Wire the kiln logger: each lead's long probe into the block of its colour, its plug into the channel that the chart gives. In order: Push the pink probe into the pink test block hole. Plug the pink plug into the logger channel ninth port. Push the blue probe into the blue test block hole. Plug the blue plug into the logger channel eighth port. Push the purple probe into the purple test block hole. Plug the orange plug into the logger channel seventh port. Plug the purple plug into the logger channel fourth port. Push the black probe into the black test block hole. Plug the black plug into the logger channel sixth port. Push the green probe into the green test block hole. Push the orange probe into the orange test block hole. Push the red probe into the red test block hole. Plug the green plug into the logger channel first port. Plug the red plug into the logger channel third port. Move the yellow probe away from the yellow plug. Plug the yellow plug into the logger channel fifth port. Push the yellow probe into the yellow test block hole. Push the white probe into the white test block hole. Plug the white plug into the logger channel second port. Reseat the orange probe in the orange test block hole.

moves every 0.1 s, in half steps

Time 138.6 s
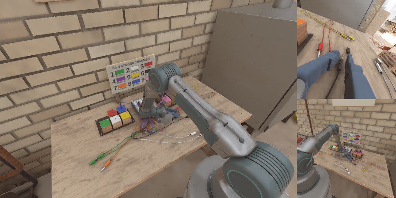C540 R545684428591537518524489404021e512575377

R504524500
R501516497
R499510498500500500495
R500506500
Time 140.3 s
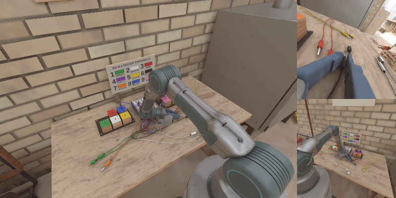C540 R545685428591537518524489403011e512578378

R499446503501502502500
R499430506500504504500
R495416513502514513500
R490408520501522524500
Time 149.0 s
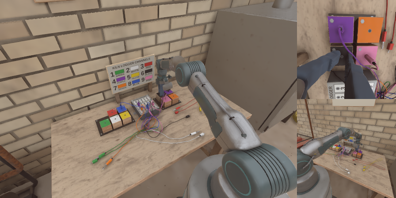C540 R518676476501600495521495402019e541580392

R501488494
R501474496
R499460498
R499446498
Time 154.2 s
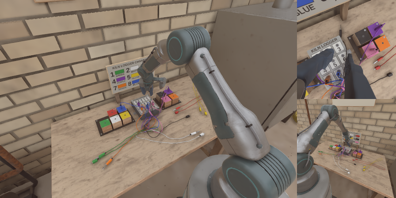C540 R496658457509594533597500474036e528541368

R515532509500480500500
R514538509500482500500
R513538506500486500500
R508536503500490500500
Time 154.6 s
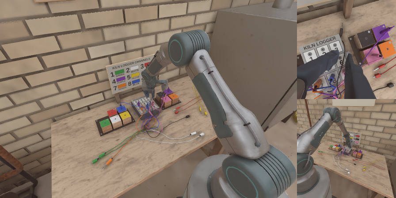C540 R499666459505594534599500487022e529544371

R504532500
R502528498
R500524498
R500514498
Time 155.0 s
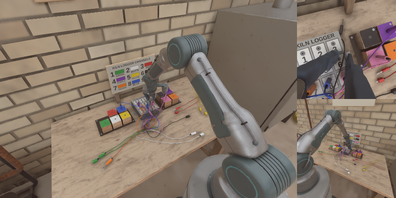C540 R499673459504594534599500489022e528548373

R500508498500500500488
R498502498
R494498499500500500478
R492496499
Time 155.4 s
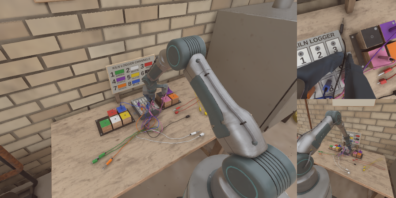C540 R499674459504594533599500489002e528549374

R494496499
hold
hold
hold
R500492498
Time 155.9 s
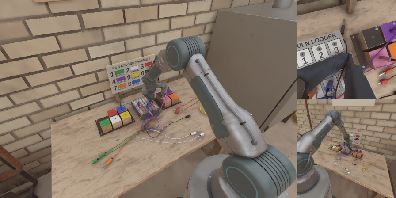C540 R498674460504594534599500489001e527549374

R502484500
R502470504502502500500
R505458508502504500500
R507442511500504500500
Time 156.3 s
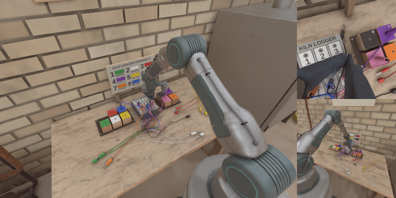C540 R498670460504594534599500488001e528547373

R510430513500506500500
R512422515500508500500
R512420513500508500500
R512418512500508500500
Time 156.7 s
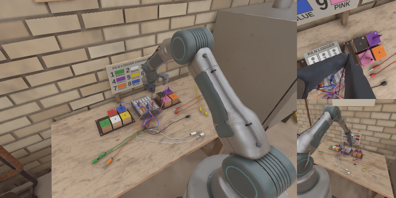C540 R500657464506594534599500483001e531541370

R512418510500508500500
R514418508498510500500
R515416503498512500500
R518418496500514500500
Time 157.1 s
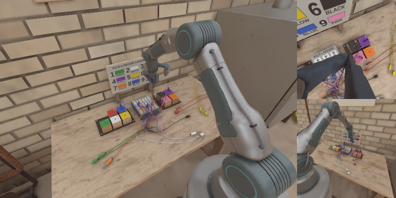C540 R503638466508594533597500476001e534535366

R522420489502516500500
R530426480502518499500
R536432473502520499500
R540442468503522497500
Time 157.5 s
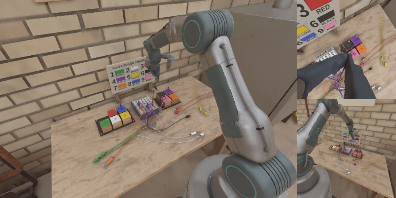C540 R509623463512594533593501464001e538528360

R537452467503520497500
R529464470501516497500
R523474478502512499500
R515484486502508499500
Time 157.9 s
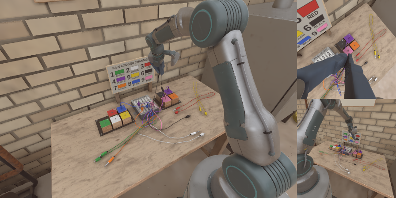C540 R514616458517593533589500454001e541522354

R509490491
R503494494499502498500
hold
hold
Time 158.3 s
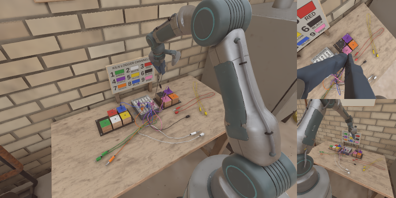C540 R516614456518593532587500451001e541521353

hold
hold
hold
hold
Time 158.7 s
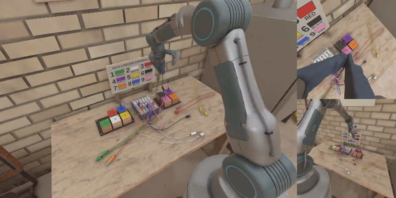C540 R516614456519593532587500451001e541521353

hold
hold
hold
hold
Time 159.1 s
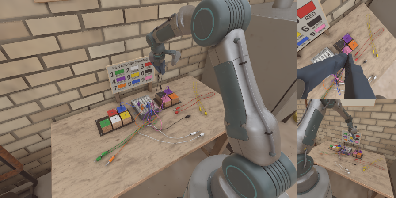C540 R516614456519593532587500451001e541521353

hold
hold
hold
hold
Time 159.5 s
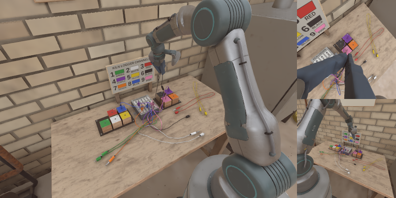C540 R516614456519593532587500451001e541521353

hold
hold
hold
hold
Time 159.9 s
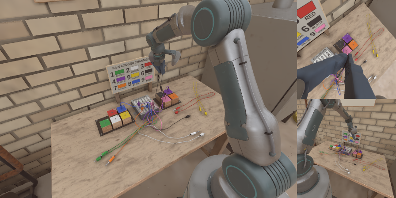C540 R516614456519593532587500451001e541521353

hold
R505498493502502499500
R511498487502504499500
R523500476502508499500
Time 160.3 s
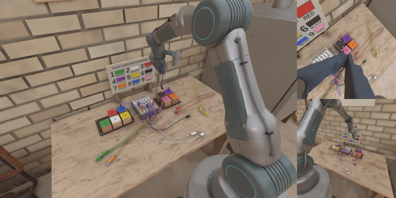C540 R517615455519592533587499450001e541521353

R534500467503512498500
R549504453503518498500
R560506445505522497500
R567510439505524497500
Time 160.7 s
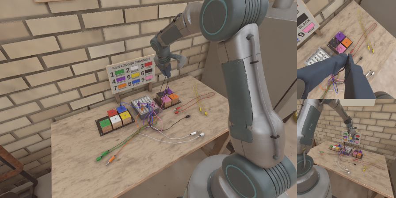C540 R526616447524591533580500440001e545516347

R571512438506522495500
R572514440503522495500
R574518441503522495500
R575526446503520494500
